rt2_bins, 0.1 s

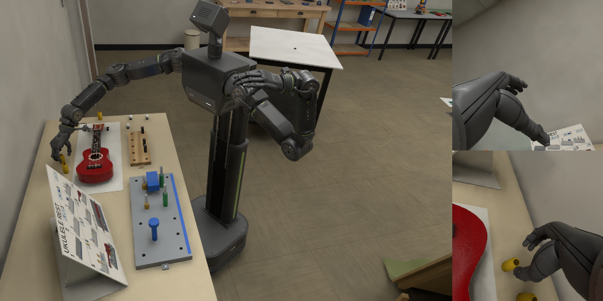R 652 -319 914, -1 0 -100, 96 26 -1, 38, tips 12 14 104, 20 65 105, 6 65 105, -9 34 55, -18 33 50. L 312 382 1432, 56 -63 -53, -67 4 -75, 81, tips 13 10 103, 18 -89 104, 3 -90 105, -11 -90 102, -24 -88 86. Base. Camera 1039 948 1844, -62 -52 -58, -69 72 9

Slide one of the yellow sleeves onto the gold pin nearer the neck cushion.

0 128 127 125 128 128 127 135 128 128 128 128 128 128 128 128 128 128 128 128 128 128 128 128 128 128 128 128 128 0 128 128 128 128 128 128 128 128 128 128 128 128 128 128 128 128 128 128
